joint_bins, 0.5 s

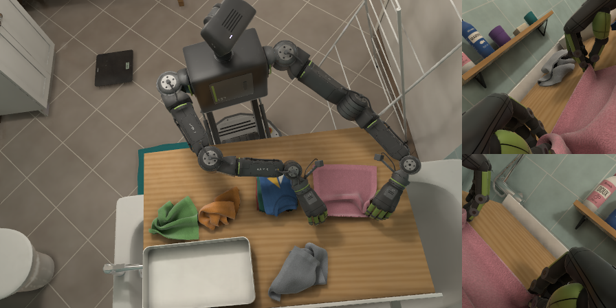R joints 77 -10 -92 62 17 -57 80, 618 192 880, 42 12 -90, 86 25 44, 0, tips 16 46 123, 23 53 126, 5 46 122, -13 51 122, -29 53 110. L joints 65 40 -39 30 113 -73 -81, 646 373 880, 26 -34 -90, -55 71 -43, 0, tips 19 -43 123, 21 -60 125, 3 -53 127, -13 -52 122, -29 -53 110. Torso joints 360. Base. Camera 849 -59 2248, -39 -1 -92, 24 96 -11

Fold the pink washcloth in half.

130 127 130 125 135 128 122 137 127 97 133 128 152 130 127 145 129 129 143 127 130 144 127 142 121 124 106 123 119 121 137 126 156 133 128 110 130 128 110 127 129 113 127 130 113 127 128 128 128 128
